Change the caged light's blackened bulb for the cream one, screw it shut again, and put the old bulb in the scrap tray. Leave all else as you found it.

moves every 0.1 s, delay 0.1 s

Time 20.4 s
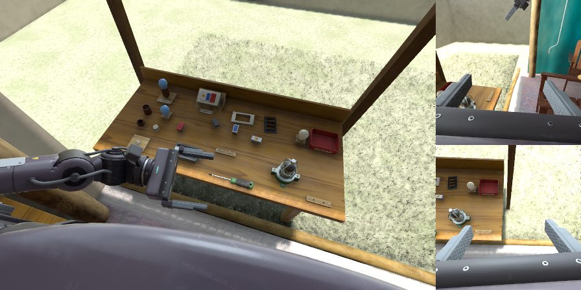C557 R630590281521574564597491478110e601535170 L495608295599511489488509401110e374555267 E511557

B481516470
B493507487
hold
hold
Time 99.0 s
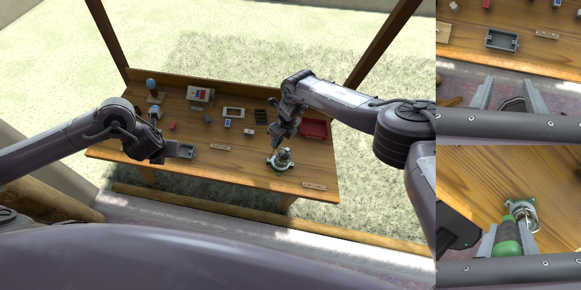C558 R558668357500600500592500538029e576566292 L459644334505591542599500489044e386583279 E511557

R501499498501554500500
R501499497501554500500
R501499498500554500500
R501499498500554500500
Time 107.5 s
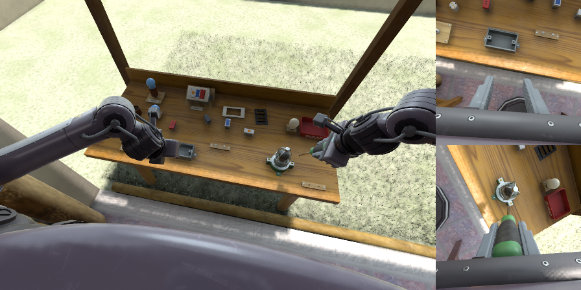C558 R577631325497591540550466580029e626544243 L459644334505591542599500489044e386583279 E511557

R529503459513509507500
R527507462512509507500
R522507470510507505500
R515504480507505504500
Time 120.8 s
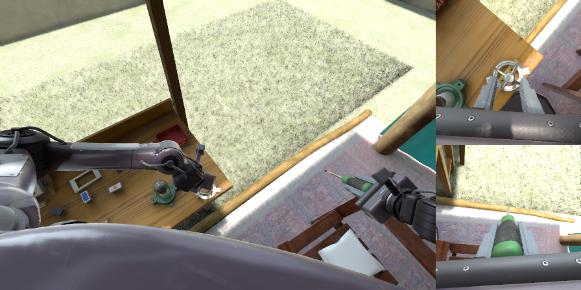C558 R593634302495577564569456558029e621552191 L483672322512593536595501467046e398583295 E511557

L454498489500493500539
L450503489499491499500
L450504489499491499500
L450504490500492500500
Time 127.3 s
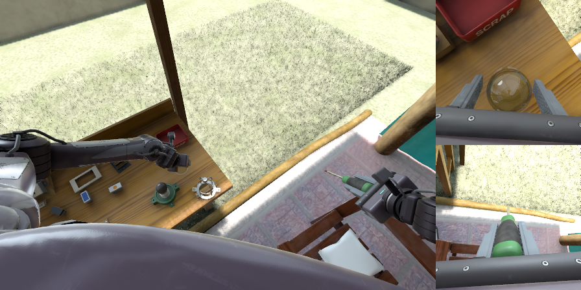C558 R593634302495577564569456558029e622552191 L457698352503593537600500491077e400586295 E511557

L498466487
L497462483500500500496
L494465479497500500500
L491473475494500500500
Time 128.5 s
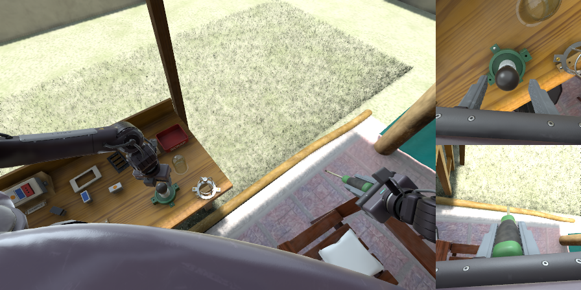C558 R593634302495577564569456558029e622552191 L444683321500600501600500490063e388575289 E511557

L499521499500500500496
L500516500500500500497
L500509499
hold
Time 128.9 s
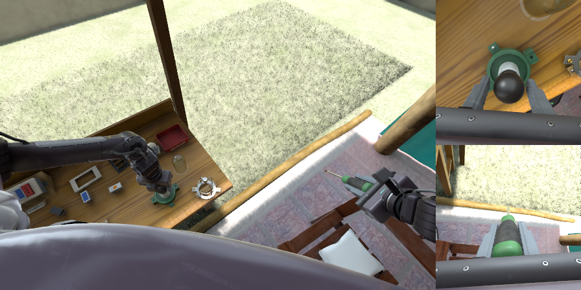C558 R593634302495577564569456558029e622552191 L444693320500600500600500490056e391579290 E511557

hold
L500499499500500500496
hold
L500499500501500500496
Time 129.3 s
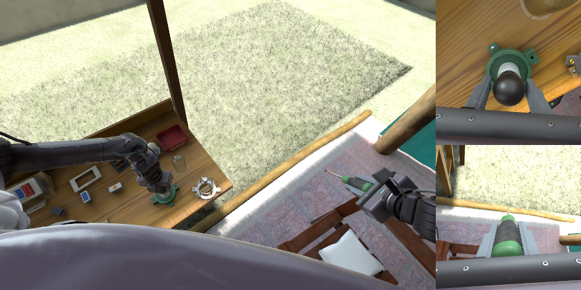C558 R593634302495577564569456558029e622552191 L444693320500600500600500490052e391579290 E511557

hold
L499500499500500500496
hold
L499500499500500500496
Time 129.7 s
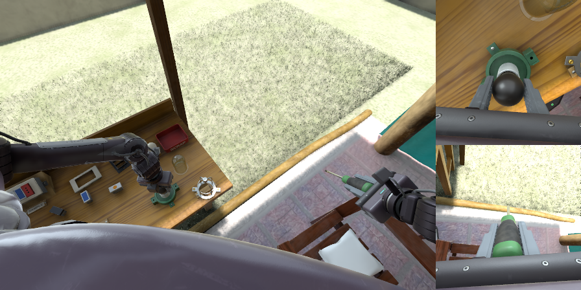C558 R593634302495577564569456558029e622552191 L444693320500600500600500490044e391579290 E511557

hold
L499500499500500500496
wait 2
L499499499500478500500
L499499499500456500500
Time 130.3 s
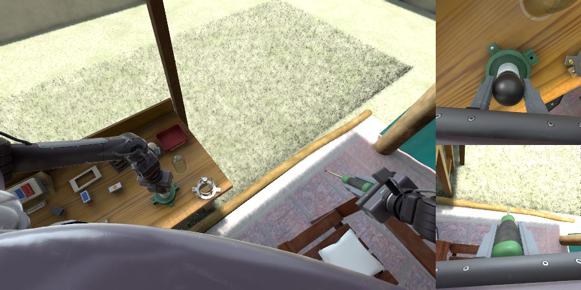C558 R593634302495577564569456558029e622552191 L444693320500600500600500495043e391579290 E511557

L499499499500448500500
L499499499500448500500
L499499499500448500500
L499499499500448500500e500504496
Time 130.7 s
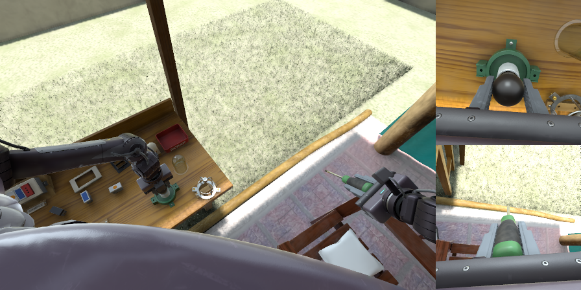C558 R593634302495577564569456558029e622552191 L444693320500600500568500574043e390583286 E511557

L500499499500448500500
L500499499500448500500
L500499499500448500500
L500499499500448500500
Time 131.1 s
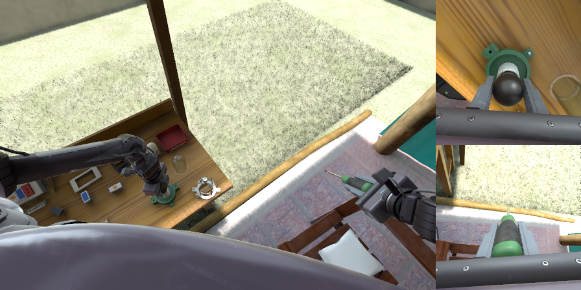C558 R593634302495577564569456558029e622552191 L444693320500600500495500600043e390585284 E511557

L500499500500448499500
L500499500500448499500e501505496
L500499500500448500500
L500499500500448500500
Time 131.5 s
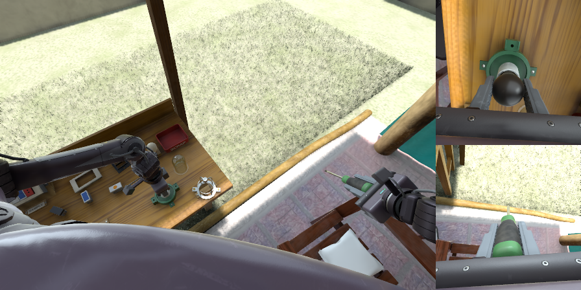C558 R593634302495577564569456558029e622552191 L444693320500600500432500573043e390587282 E511557

L500499500500448500500
L499499500500448499500
L499499500500448499500
L499499500500448500500e502506496
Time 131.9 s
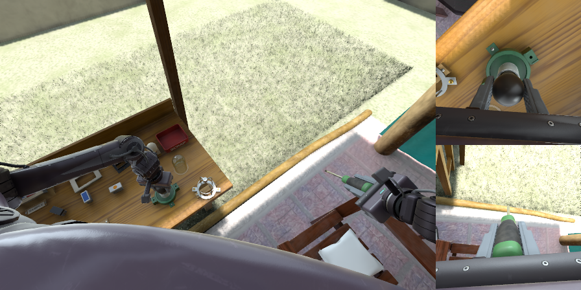C558 R593634302495577564569456558029e622552191 L444693320500600500400500503043e390590279 E511557

L499499500500448500500
L499499500500451500500
L499499500500470500500
L499499500500490500500
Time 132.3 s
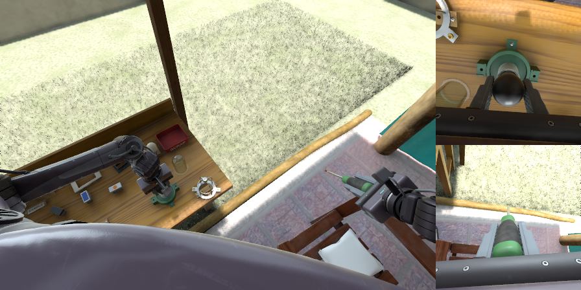C558 R593634302495577564569456558029e622552191 L444693320500600500424500435043e391593276 E511557

hold
hold
L499499500500500500513
hold
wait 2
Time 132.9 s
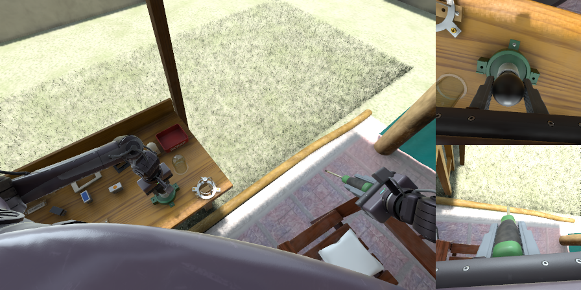C558 R593634302495577564569456558029e622552191 L444693320500600500427500432043e391594276 E511557

L499499500500501500500
L499500499
L499500498500512500500
L499500498500533500500
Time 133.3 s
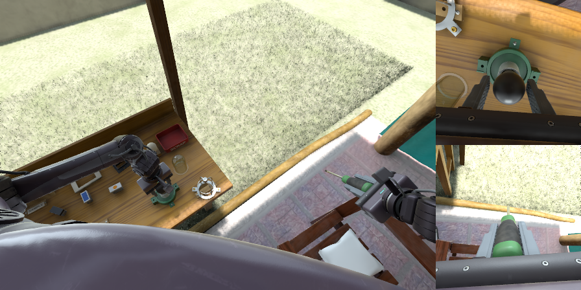C558 R593634302495577564569456558029e622552191 L444692320500600500426500432056e391593275 E511557

L500500499501547500500
L500500500501550500500
L500500500500551500500
L499500499500551500500e500491510
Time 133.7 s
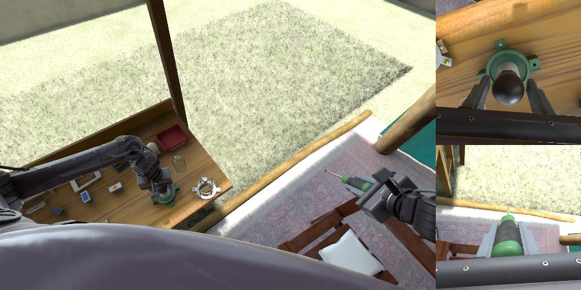C558 R593634302495577564569456558029e622552191 L444693320500600500401500488056e390591278 E511557

L499499499500551500500
L500499499500551500500
L500500498500551500500
L499499499500551500500
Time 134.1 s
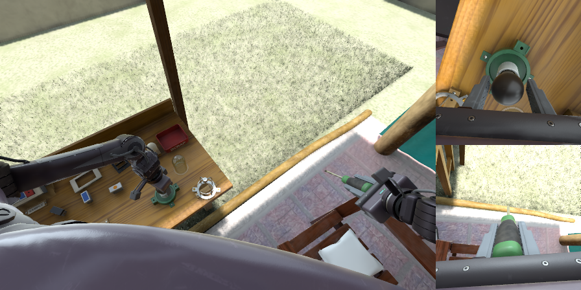C558 R593634302495577564569456558029e622552191 L444693320500600500427500569056e390587282 E511557

L499499499500551499500
L499500499500551499500
L500500499501551500500
L500499500501551500500
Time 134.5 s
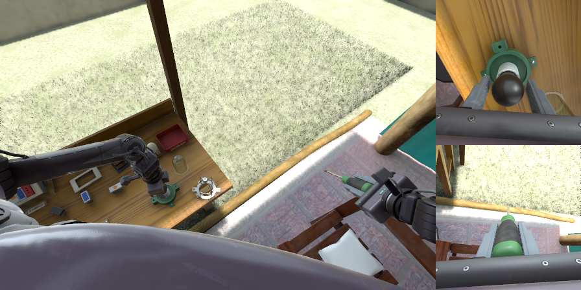C558 R593634302495577564569456558029e622552191 L444693320501600500487500599056e390585284 E511557

L500499499500551500500
L500499499500551500500e502493509
L500499500501551500500
L499500500501550500500
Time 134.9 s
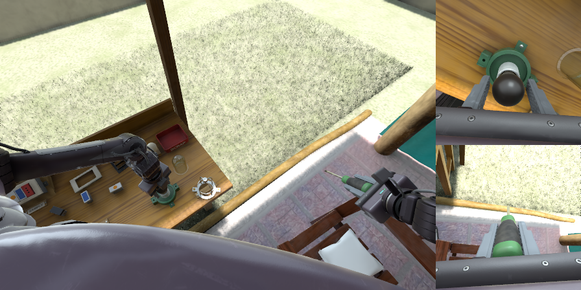C558 R593634302495577564569456558029e622552191 L444693320500600500569500573056e390582287 E511557

L499500499500551500500
L499499499500551500500
L499499499500551500500
L499500499500551500500
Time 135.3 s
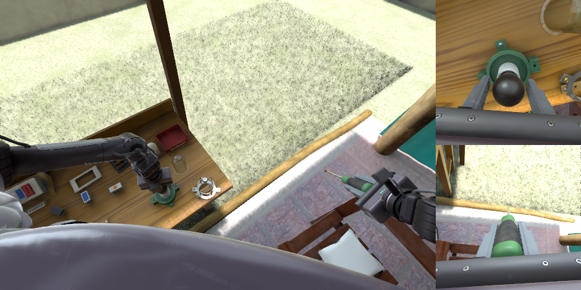C558 R593634302495577564569456558029e622552191 L444693320500600500600500504056e391580290 E511557

L500500499500551500500
L500499499500551500500e503494508
L500499499500551499500
L500500499500551499500
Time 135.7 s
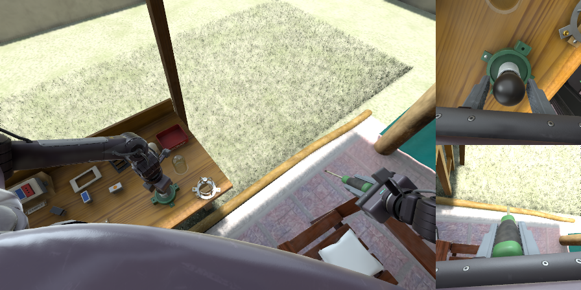C558 R593634302495577564569456558029e622552191 L444693320500600500580500440056e391578292 E511557

L499500499501551500500
L500499500501550500500
L500499499500551500500e504492509
L500499499500551500500
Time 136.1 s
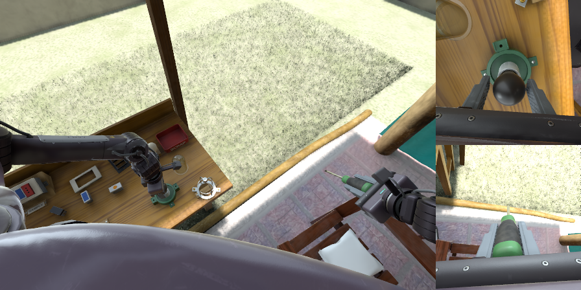C558 R593634302495577564569456558029e622552191 L444693320500600500505500400056e393574295 E511557

L499499499500539500500
L499500499500519500500
hold
hold
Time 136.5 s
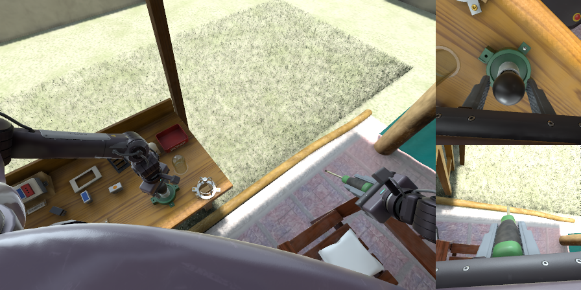C558 R593634302495577564569456558029e622552191 L444693320500600500459500409056e393573297 E511557

L499499499500499500496
hold
hold
hold
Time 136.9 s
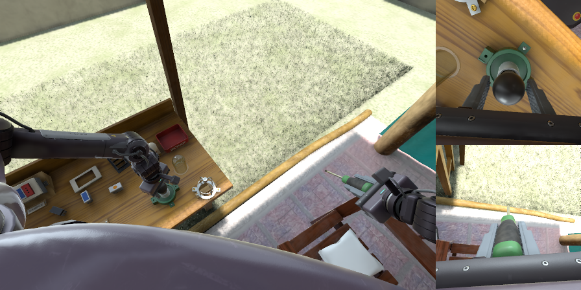C558 R593634302495577564569456558029e622552191 L444693320500600500460500408052e393573297 E511557

L500500499500500500496
hold
L499499499500500500496
L499499499
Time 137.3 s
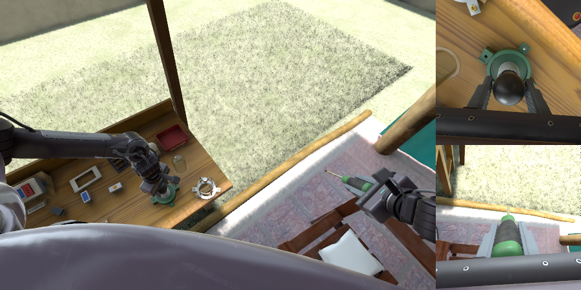C558 R593634302495577564569456558029e622552191 L444693320500600500460500408044e393573297 E511557

L499500499500500500496
hold
L499500499500500500496
hold
L500499499500489500500
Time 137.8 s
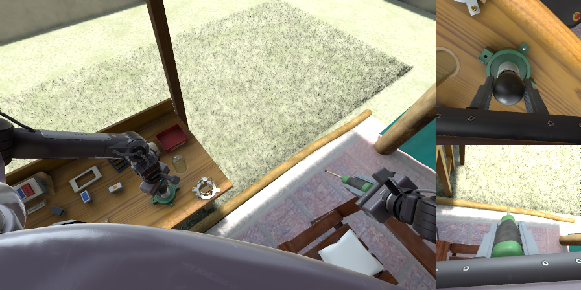C558 R593634302495577564569456558029e622552191 L444693320500600500460500408043e393573297 E511557

L500499499500468500500
L500498499500454500500
L500498500500449500500
L500498500500449500500
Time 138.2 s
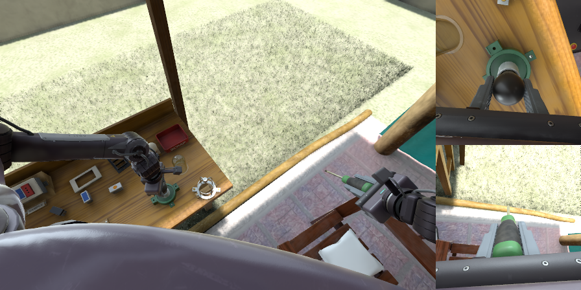C558 R593634302495577564569456558029e622552191 L444693320500600500520500402043e392575294 E511557

L500498500500449500500
L500498500500449500500
L500498500500449500500
L500498500500449500500e499504496
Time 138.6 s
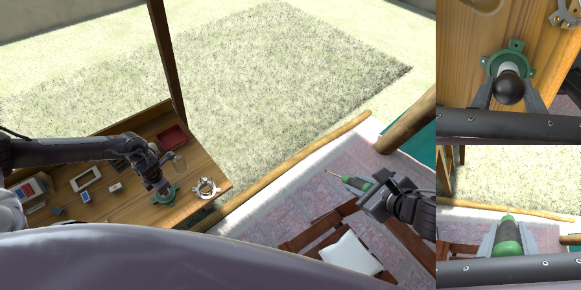C558 R593634302495577564569456558029e622552191 L444693320500600500577500437043e391577292 E511557

L500498500501449500500
L499498500501448500500
L499498501500449500500
L499498501500449500500
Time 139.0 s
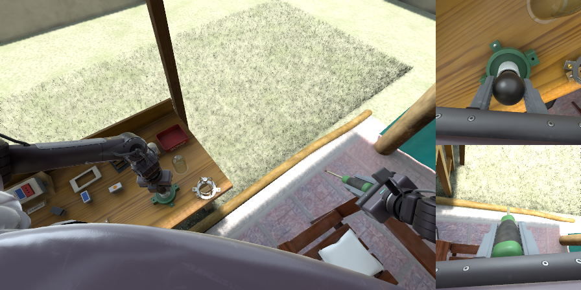C558 R593634302495577564569456558029e622552191 L444693319500600500599500510043e390580289 E511557

L499498501500449500500
L499498501500449500500e500503497
L499498501500449501500
L499498501500449501500
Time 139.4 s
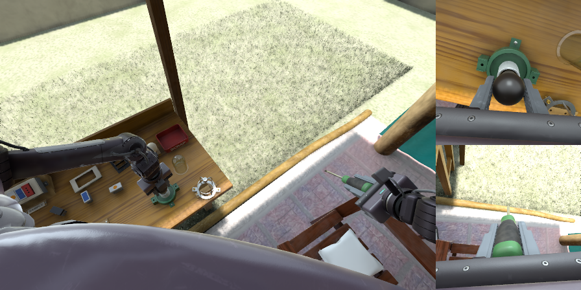C558 R593634302495577564569456558029e622552191 L444693320501600500556500583043e390582287 E511557

L498499500500449501500
L498498500500449500500
L498498500500449500500
L498498500499448500500
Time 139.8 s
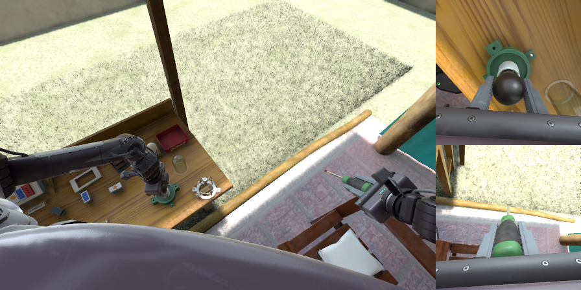C558 R593634302495577564569456558029e622552191 L444692320501600500481500598043e389585283 E511557

L498498500499449500500e501505498
L498499500499449500500
L498499499499449500500
L498499499499449500500
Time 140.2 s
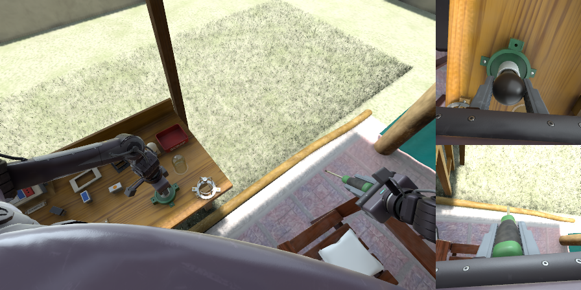C558 R593634302495577564569456558029e622552191 L444692320500600501417500556043e389587281 E511557

L498499499499449500500
L499499499499449500500
L499499499500449500500
L499498499500449500500e501504495
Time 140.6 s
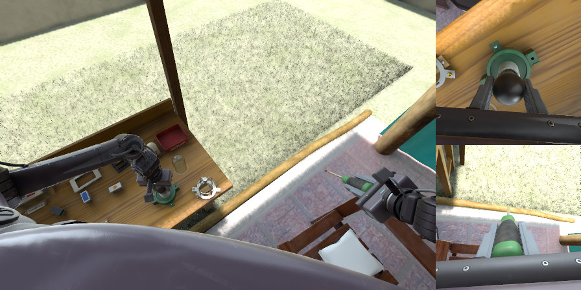C558 R593634302495577564569456558029e622552191 L444692320500600500402500482043e390591278 E511557

L499499499500449500500
L499499499500461500500
L499499499500481500500
hold
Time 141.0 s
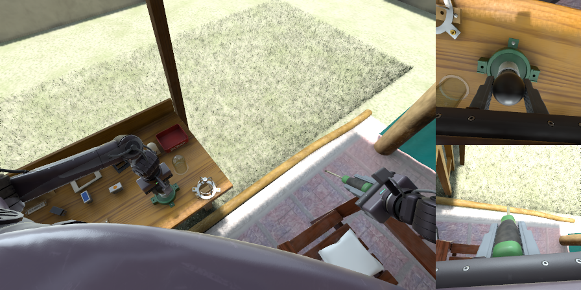C558 R593634302495577564569456558029e622552191 L444692320500600500425500434043e390592276 E511557

hold
L499499499500500500513
hold
hold
hold
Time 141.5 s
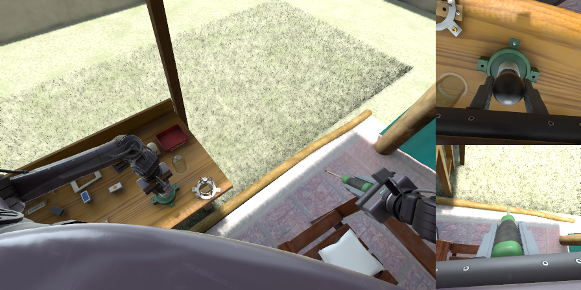C558 R593634302495577564569456558029e622552191 L444692320500600500426500432048e390593276 E511557

L500499499500504500500
L500500499500522500500
L500501499500541500500
L500500499500550500500
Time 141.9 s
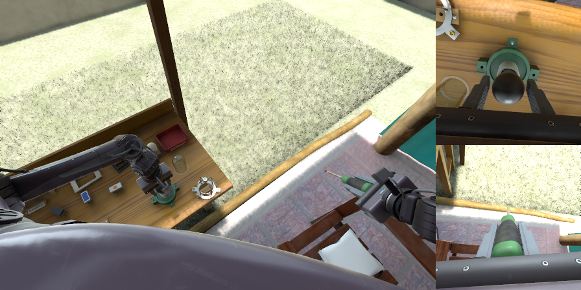C558 R593634302495577564569456558029e622552191 L444692320500600500413500451056e390592277 E511557

L499499499500551499500
L499499499500551499500
L499500499501551500500
L500500499501551500500e500492510
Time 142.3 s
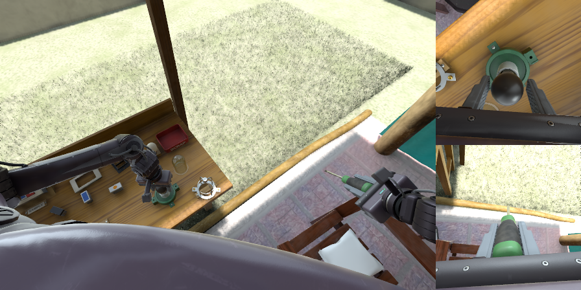C558 R593634302495577564569456558029e622552191 L444692320501600500404501527056e390589280 E511557

L500499499500551500500
L499499500500551500500
L499500499500551500500
L499499499500551500500
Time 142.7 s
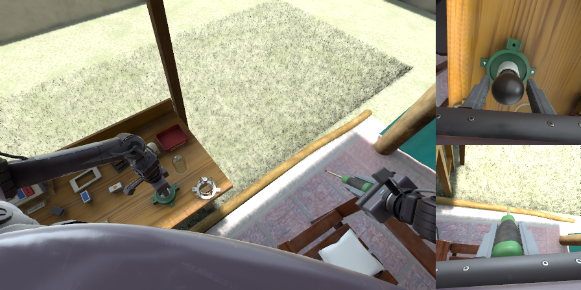C558 R593634302495577564569456558029e622552191 L444692320500600500442500582056e389586283 E511557

L500499499500551500500
L500500499501551500500
L500500500501551499500
L499499499500551500500
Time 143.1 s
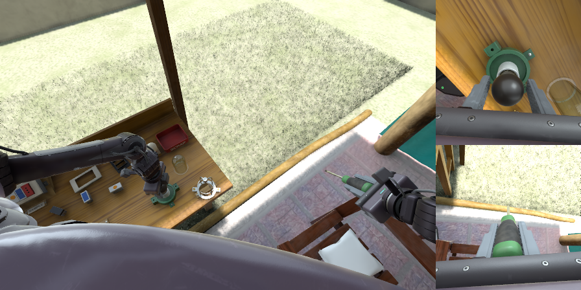C558 R593634302495577564569456558029e622552191 L444692320500600500526500597056e390583286 E511557

L499499499500551500500
L500499499500551500500e502493508
L499500499501551500500
L499500500501551500500
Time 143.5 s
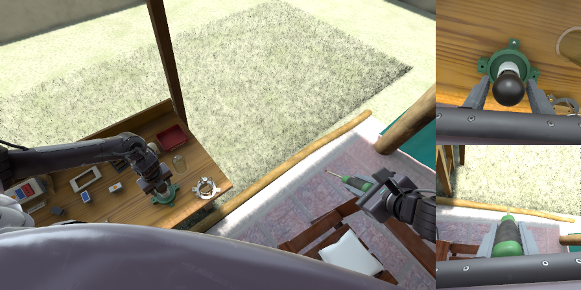C558 R593634302495577564569456558029e622552191 L444692320500600500581500558056e390581288 E511557

L499499499500550500500
L500499499500551499500
L500499499500551499500
L499499499500551500500
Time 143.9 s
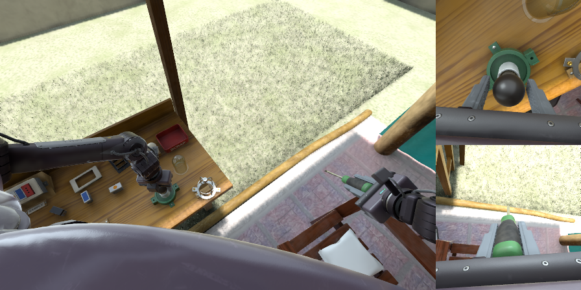C558 R593634302495577564569456558029e622552191 L444692320501600500597499475056e390578290 E511557

L500499499500551500500e504494509
L500500499501551500500
L500500500501551500500
L499500499500551500500
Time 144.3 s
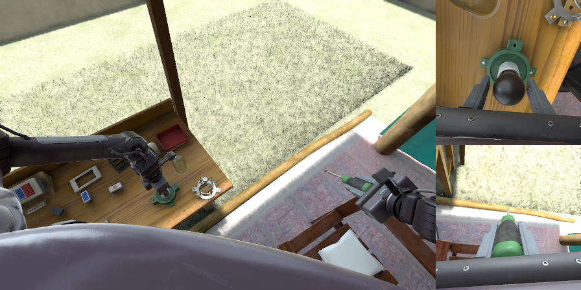C558 R593634302495577564569456558029e622552191 L444692320500600500551500414056e391575293 E511557

L499499499500551500500
L499499499500551500500
L500499499500547500500
L500500500500529500500
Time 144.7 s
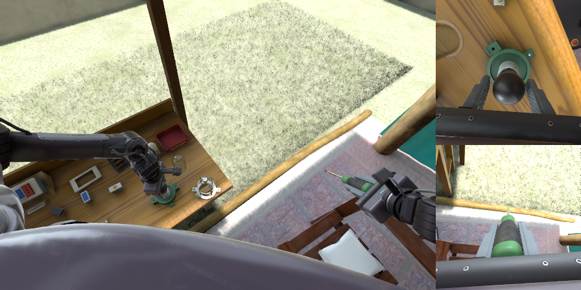C558 R593634302495577564569456558029e622552191 L444692320500600500485500401056e392574295 E511557

L500500499500510500500
hold
L499499499500500500496
hold
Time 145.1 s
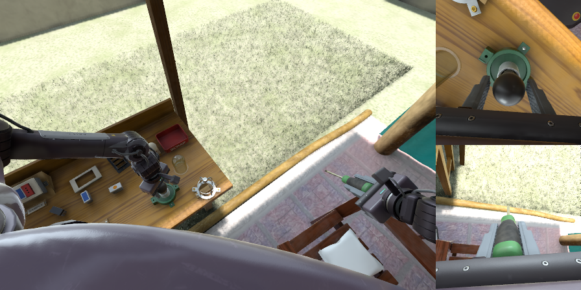C558 R593634302495577564569456558029e622552191 L444692320500600500460500409056e393573296 E511557

hold
hold
L500500499500500500496
hold
L499500499500500500496
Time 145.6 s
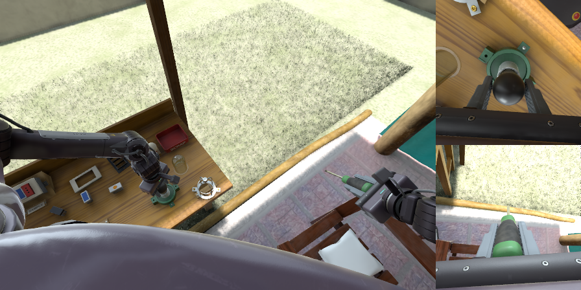C558 R593634302495577564569456558029e622552191 L444692320500600500460500409048e393573296 E511557

hold
L499499500500500499496
hold
L499499500501496500496
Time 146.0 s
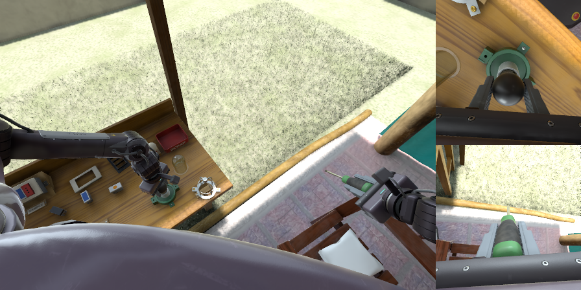C558 R593634302495577564569456558029e622552191 L444692320500600499460500409044e392573296 E511557

L499499500501478500500e501500501
L499498500500460500500
L499498500500452500500
L499498500500449500500
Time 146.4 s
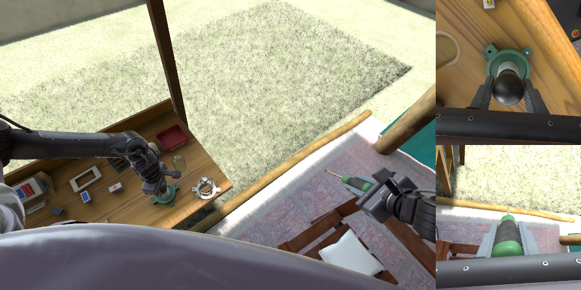C558 R593634302495577564569456558029e622552191 L444692320500600500490500400043e392573295 E511557

L499498500500449500500
L499498500500450500500
L499498500500450500500
L499498500500450500500
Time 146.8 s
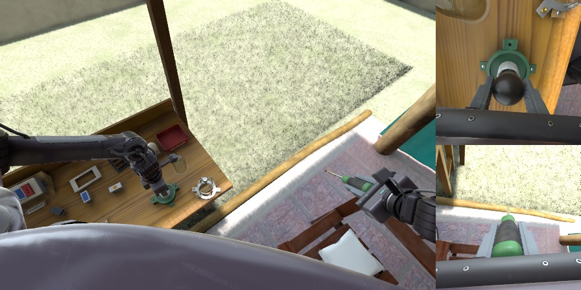C558 R593634302495577564569456558029e622552191 L444692320501600500562500422043e391576292 E511557

L499498500500450500500
L499498500500450500500
L499498500500450500500
L499498500500450500500
